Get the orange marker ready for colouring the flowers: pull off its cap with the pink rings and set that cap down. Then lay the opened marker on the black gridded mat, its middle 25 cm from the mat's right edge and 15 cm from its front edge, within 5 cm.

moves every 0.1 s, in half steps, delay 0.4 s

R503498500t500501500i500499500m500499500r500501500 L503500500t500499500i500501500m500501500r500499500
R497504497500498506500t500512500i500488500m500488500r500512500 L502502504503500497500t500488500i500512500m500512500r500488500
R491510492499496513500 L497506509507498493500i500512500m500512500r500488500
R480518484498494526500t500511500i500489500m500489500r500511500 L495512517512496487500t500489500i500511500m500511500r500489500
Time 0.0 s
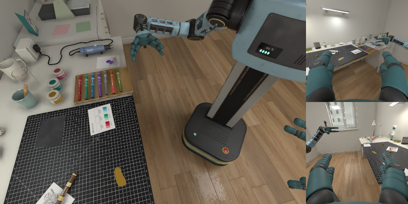C556 R489600389516507402402507484112t519434631i519566631m481566631r481434631e556609443 L573580273409507541541499591112t519566631i519434631m481434631r481566631e661622298

R470526477498490537500t500511499i500490499m500490499r500510499 L489516526519492482500t500489500i500511500m500511500r500489500
R464532474500488544500t500511500i500489500m500489500r500511500 L485522530523490478500t500489500i500511500m500511500r500489500
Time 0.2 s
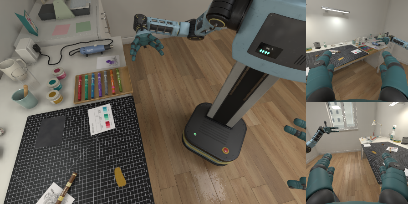C556 R489600389516507402402507484112t519435631i519565631m481565631r481435631e556609443 L573580273409507541541499591112t519565631i519435631m481435631r481565631e661622298

R462534473500488550500t500511500i500489500m500489500r500511500 L483526536528490474500t500489500i500511500m500511500r500489500
R463532476501486551500t500512500i500489500m500489500r500511500 L481530537529490472500t500489500i500511500m500511500r500489500
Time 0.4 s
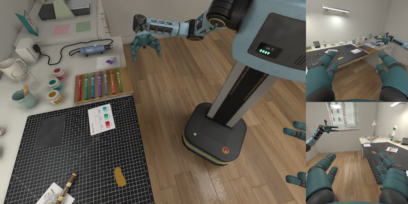C556 R488601389517507402402504483094t519445631i519556632m481556632r481444632e555609443 L573581273409508541541496591095t519555631i519444631m481444631r481556631e661622298

R465530478503486552500t500512500i500489500m500489500r500511500 L480532539530490471500t500489500i500511500m500511500r500489500
R466526481504486554500t500512500i500489500m500489500r500511500 L478532540529490469500t500489500i500511500m500511500r500489500
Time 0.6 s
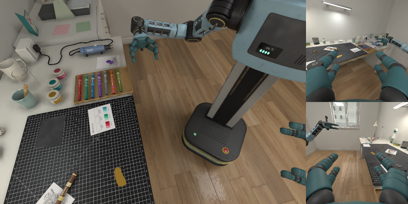C556 R486603387519508402402494480083t519451631i519550631m481550631r481450631e552610441 L572582275409511540539490592083t519549631i519449631m481449631r481551631e662623299

R467526485504484554500t500512500i500488500m500488500r500512500 L477532542529490469500t500488500i500511500m500511500r500489500e497506511
R469524487504484554500t500512500i500488500m500488500r500512500 L476534543529490469500t500489500i500512500m500512500r500488500
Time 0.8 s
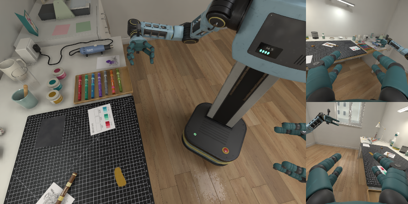C556 R483606385521511403404481477070t519458631i519544631m481544631r481456631e548611440 L570585278409514538535481592070t519542631i519456631m481456631r481544631e663623300

R470522488504484551500t500511500i500488500m500488500r500512500e458478504 L474536545530488471500t500494500i500511500m500511500r500489500
R470520491504482551500t500506500i500489500m500489500r500511500e461470510 L472536545530488471500t500496499i500506499m500506499r500494499
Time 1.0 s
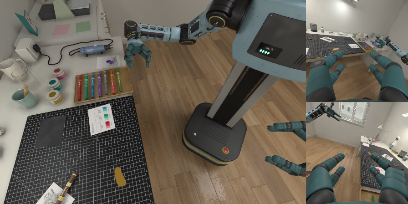C556 R480609383524514404409469473056t519466631i519538631m481538631r481462631e544611438 L568587281409518537530471591057t519535631i519462632m481462632r481538632e663624301

R471520492506482549500t500504500i500494500m500494500r500506500e461470510 L470536546530488471500t500496499i500505499m500505499r500495499
R473518494506480552500t500502499i500497499m500497499r500503499 L470538546527490471500t500499500i500502500m500502500r500498500
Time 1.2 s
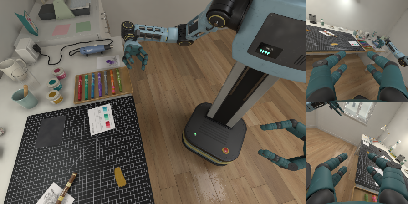C556 R477611382525518405416456469042t519473631i519531632m481531632r481469632e540611436 L566590284410523536525461589044t519528632i519468632m481468632r481532632e664624301

R474516495507480551500t500506498i500492497m500492497r500508497 L469540548527490471500i500501500m500501500r500499500
R474516495507478551500t500501500i500498500m500498500r500502500 L466542548529490469500
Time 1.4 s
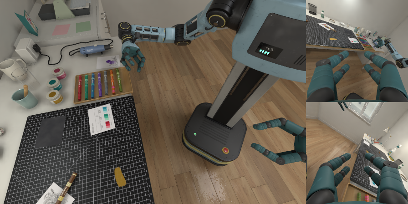C556 R475613381527523406424445465028t519480631i519524632m481524632r481476632e537610436 L564593287410527535519452586033t519524631i519475632m481475632r481525632e663624303

R474516498506478549500t500499500 L465542549530488471500
R474514498506478549500t500497501 L463544551530488471500e467506521
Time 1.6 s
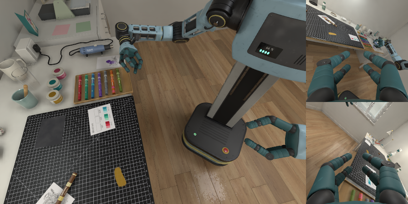C556 R472615380528527408434436461022t519482631i519520632m481520632r481480632e534608437 L561596291412531535512444582029t519522631i519477631m481477631r481523631e662625304

R476514499507476548500 L462546552530488471500e464506524
R475514501507476548500 L462546552529490469500e461506524
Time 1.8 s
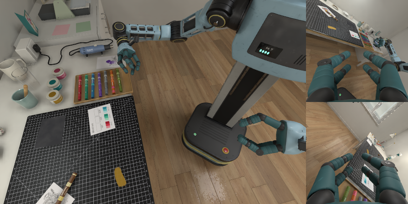C556 R470616380529533410445429456016t519485630i519517630m481517630r481483630e531606436 L559599294413536535506438578029t519522631i519477631m481477631r481523631e661625305

R476512502508474546500 L459546552529490469500e458504524
R476512502508472546500 L458548554529490469500
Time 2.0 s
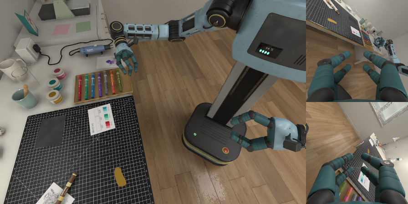C556 R468618380530538412458423452018t519483631i519517631m481517631r481483631e528605436 L556603298415540535498431573029t519523631i519477631m481477631r481523631e659625305

R476512502510472545500 L456550555529490469500
R477512501510472545500 L455552556530488471500
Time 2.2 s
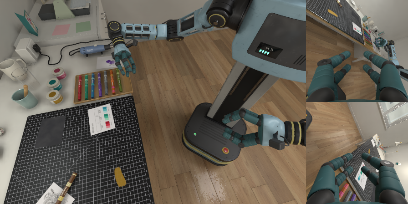C556 R466619380530543415471419449020t519482631i519518631m481518631r481482631e526604435 L552606302417543536490426567029t519523631i519477631m481477631r481523631e656626307

R477510503510470545500 L453552555530488471500
R477510503510470545500 L453552555529488472500e454498534
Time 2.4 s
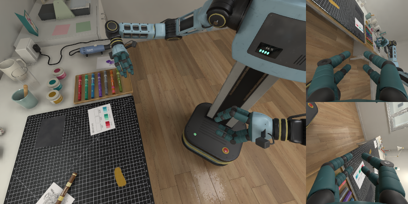C556 R464621380531548418485417446020t519482631i519518631m481518631r481482631e523602434 L549610306420547538482422560029t519523631i519477631m481477631r481523631e653626309

R479510505511468544500 L455550554526490472500e456498532
R479510505512466542500 L462544546522492477500e460496531
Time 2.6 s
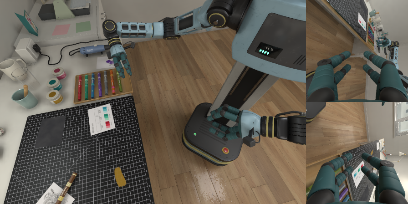C556 R462622380531554422499418443020t519482631i519518631m481518631r481482631e521601434 L545614310423550539474419553029t519523631i519477631m481477631r481523631e650627311

R479510505511466541500 L470534538518494481500
R479508505512466539500 L481522526512496487500
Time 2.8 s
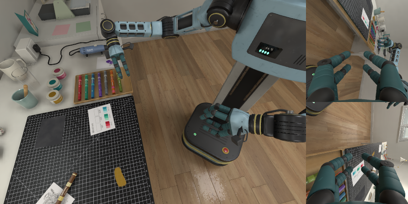C556 R460623380530559425514420442020t519482631i519518631m481518631r481482631e519599434 L542619315426553541466418546029t519523631i519477631m481477631r481523631e647627313

R480508506512466539500 L491512516
R479508508512464539500
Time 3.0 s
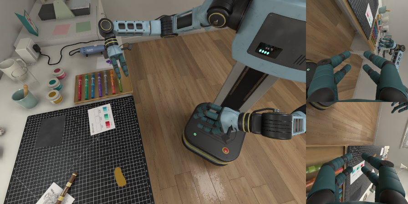C556 R458624381529565430528424441020t519482631i519518631m481518631r481482631e517597433 L538623319429555543459417539029t519523631i519477631m481477631r481523631e643627316

R479510508514462538500
R479508508515462536500
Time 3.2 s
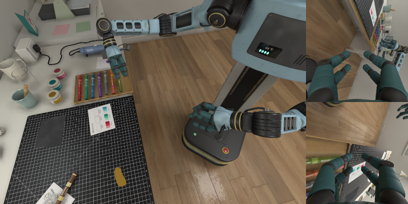C556 R456625381528570434541429442020t519482631i519518631m481518631r481482631e516596433 L535626322431557545455418534029t519523631i519477631m481477631r481523631e640626318

R480508509517460535500
R480508509518460533500
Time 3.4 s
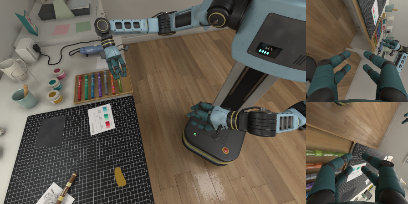C556 R454626381527575439553436444020t519482631i519518631m481518631r481482631e514594433 L535627323432557546453418532029t519523631i519477631m481477631r481523631e639626318

R480508509518460533500
R480508509519460532500
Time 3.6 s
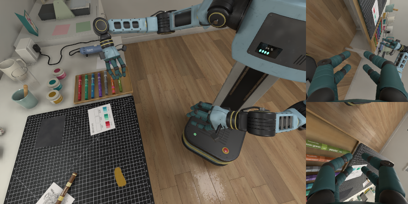C556 R452627382525579444565444449020t519482631i519518631m481518631r481482631e513592433 L534627323432557546452418532029t519523631i519477631m481477631r481523631e639626319

R480506509518460531500e487470502
R482506510519458529500
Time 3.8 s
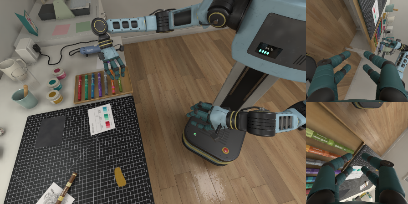C556 R451628383523584451575452454020t519482631i519518631m481518631r481482631e511590432 L534627323432557546452418532029t519523631i519477631m481477631r481523631e639626319

R480506509521458528500
R482506510522456526500
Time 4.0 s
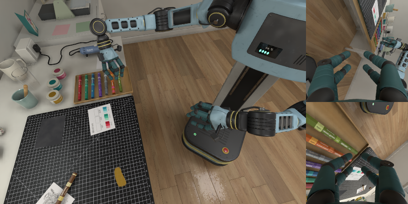C556 R449629384520588457583461460020t519482631i519518631m481518631r481482631e510589432 L534627323432557546452418532029t519523631i519477631m481477631r481523631e639626319

R482506510523456522500
R481506512525456521500
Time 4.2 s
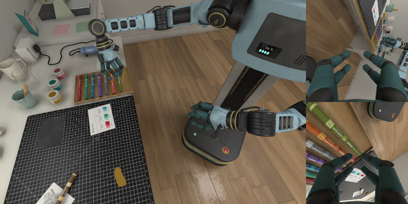C556 R447630384518591464590470468020t519482631i519518631m481518631r481482631e509587432 L534627323432557546452418532029t519523631i519477631m481477631r481523631e639626319

R481506512525456521500
R481506512525458521500
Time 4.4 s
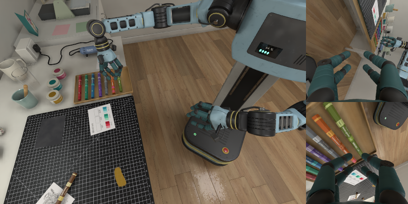C556 R445631385515594470595478477020t519482631i519518631m481518631r481482631e508584432 L534627323432557546452418532029t519523631i519477631m481477631r481523631e639626319

R483506512523458519500
R485506510522462518500
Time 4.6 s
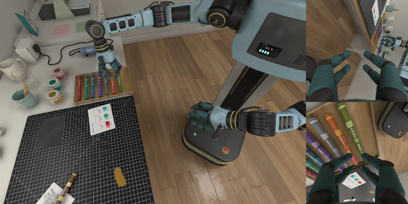C556 R444631386512597478598485488020t519482631i519518631m481518631r481482631e507582432 L534627323432557546452418532029t519523631i519477631m481477631r481523631e639626319

R489504509517470514500
R493502507512478511500
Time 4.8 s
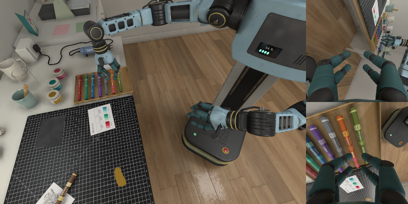C556 R442632387509599486600491499020t519482631i519518631m481518631r481482631e505579431 L534627323432557546452418532029t519523631i519477631m481477631r481523631e639626319

hold
hold
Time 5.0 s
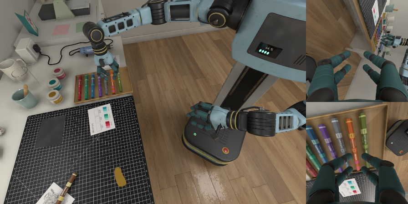C556 R440633388505600493599495509020t519482631i519518631m481518631r481482631e504577430 L534627323432557546452418532029t519523631i519477631m481477631r481523631e639626319

hold
R503498500
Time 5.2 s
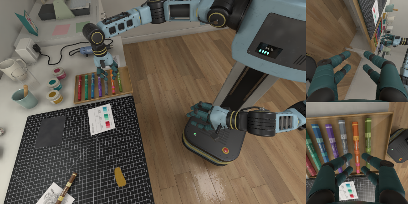C556 R439633389502600498598498517020t519482631i519518631m481518631r481482631e504576430 L534627323432557546452418532029t519523631i519477631m481477631r481523631e639626319

hold
hold
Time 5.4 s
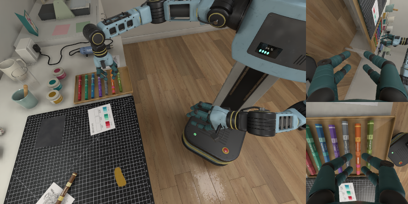C556 R439634389500600500598500521020t519482631i519518631m481518631r481482631e504575430 L534627323432557546452418532029t519523631i519477631m481477631r481523631e639626319

hold
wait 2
R506496503 L503498500
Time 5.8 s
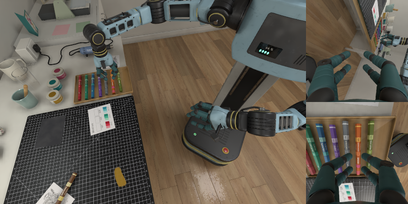C556 R438634389500600500598500521020t519482631i519518631m481518631r481482631e504575430 L534627323432557546452418532029t519523631i519477631m481477631r481523631e639626319

hold
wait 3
R507520498
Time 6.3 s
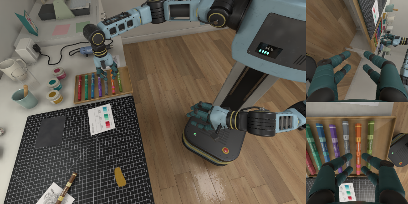C556 R438633389500600500598500521020t519482631i519518631m481518631r481482631e504575430 L534627323432557546452418532029t519523631i519477631m481477631r481523631e639626319

R508542497
R508556497
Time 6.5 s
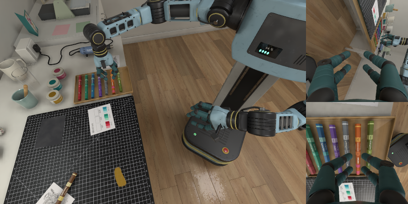C556 R439633390500600500598500521020t519482631i519518631m481518631r481482631e504576430 L535627323432557546452418532029t519523631i519477631m481477631r481523631e639626319

R507558498e498504496
R506550500e498504496
R506540500e498502496
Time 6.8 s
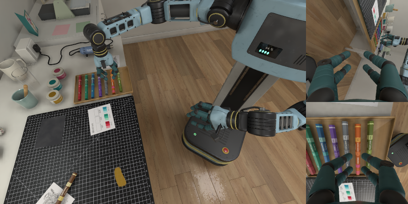C556 R439634390500600500598500521020t519482631i519518631m481518631r481482631e504576430 L535627323432557546452418532029t519523631i519477631m481477631r481523631e639626319

R504526501
hold
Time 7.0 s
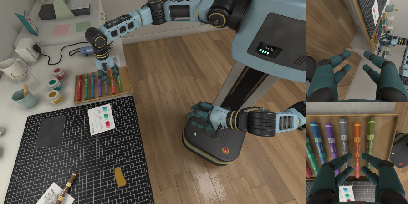C556 R439638389500600500598500521020t519482631i519518631m481518631r481482631e504577430 L535627323432557546452418532029t519523631i519477631m481477631r481523631e639626319

hold
Rt500505500i500494500m500494500r500506500 L503500500
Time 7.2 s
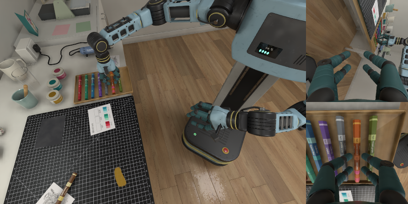C556 R440643389500600500598500521020t519482631i519518631m481518631r481482631e504577430 L534627323432557546452418532029t519523631i519477631m481477631r481523631e639626319

Ri500495500
Rt500505500i500494500
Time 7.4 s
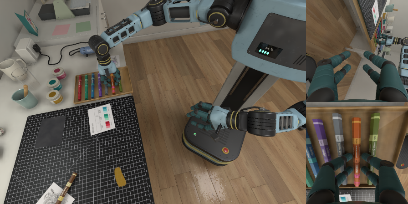C556 R440645389500600500598500521020t519482631i519518631m481518631r481482631e504577430 L534627323432557546452418532029t519523631i519477631m481477631r481523631e639626319

Rt500501500i500498500m500498500r500502500
Rt500502499i500496498m500496498r500504498
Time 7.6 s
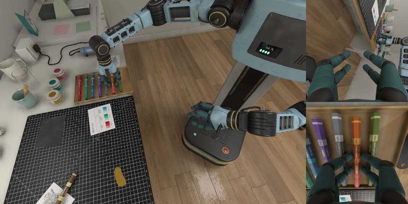C556 R440645389500600500598500521020t519482631i519518631m481518631r481482631e504577429 L535627323432557546452418532029t519523631i519477631m481477631r481523631e639626319

hold
hold
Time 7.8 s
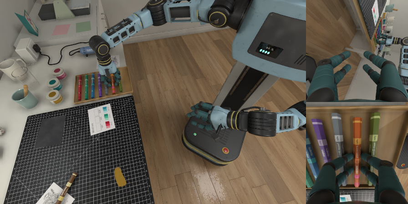C556 R440645389500600500598500521015t519485631i519516631m481515632r481484632e504577429 L535627323432557546452418532029t519523631i519477631m481477631r481523631e639626319

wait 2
R501494501
R503486500
R503478500
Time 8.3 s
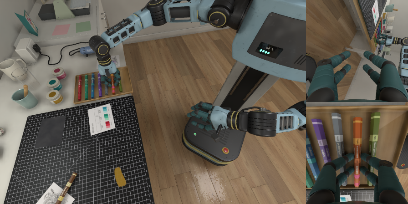C556 R440646389500600500598500521013t519486631i519516631m481515631r481485631e504577429 L535627323432557546452418532029t519523631i519477631m481477631r481523631e639626319

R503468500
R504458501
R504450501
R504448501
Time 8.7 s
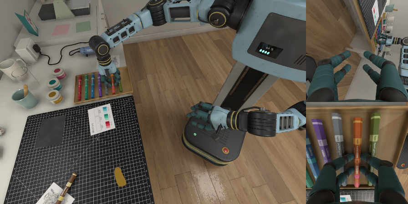C556 R440645389500600500598500521013t519486631i519516631m481515631r481485631e504577429 L535627323432557546452418532029t519523631i519477631m481477631r481523631e639626319

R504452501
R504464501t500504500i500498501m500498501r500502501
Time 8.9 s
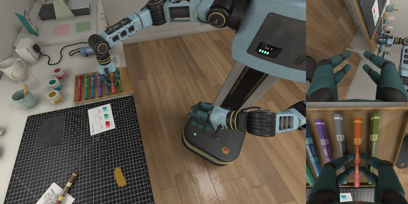C556 R440643389500600500598500521013t519486631i519516631m481515631r481485631e504577430 L535627323432557546452418532029t519523631i519477631m481477631r481523631e639626319

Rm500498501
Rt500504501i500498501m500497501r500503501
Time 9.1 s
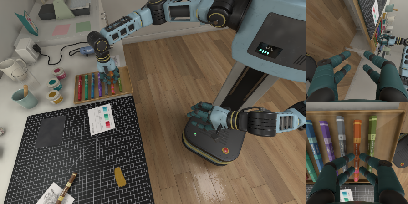C556 R440640389500600500598500521009t519487631i519513630m481512630r481488630e504576430 L535627323432557546452418532029t519523631i519477631m481477631r481523631e639626319

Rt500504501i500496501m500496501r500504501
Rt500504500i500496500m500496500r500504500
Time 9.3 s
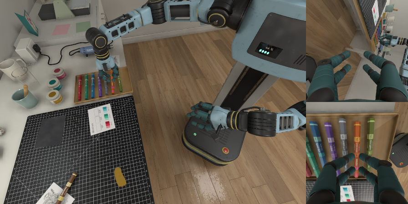C556 R440636389500600500598500521008t519488630i519512630m481511630r481488630e504576431 L535627323432557546452418532029t519523631i519477631m481477631r481523631e639626319

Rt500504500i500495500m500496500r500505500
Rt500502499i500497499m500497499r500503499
